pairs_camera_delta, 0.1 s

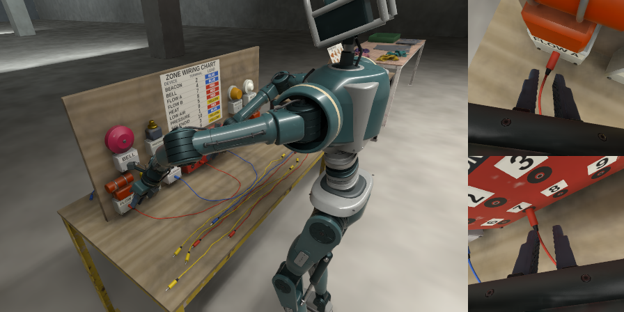R -111 6 1306, -48 66 58, 70 -11 71, 20. L -370 177 1021, -54 71 44, 39 -25 89, 20. Base. Camera 744, -3 -86 -51

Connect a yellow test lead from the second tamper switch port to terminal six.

R: position x=+43 y=-9 z=-10 rotation rx=+0.8 ry=+8.1 rz=+2.6 | L: position x=+21 y=+3 z=-19 rotation rx=+1.3 ry=-8.3 rz=-4.8 | base forward=+0 left=+0 turn_left=+0.0
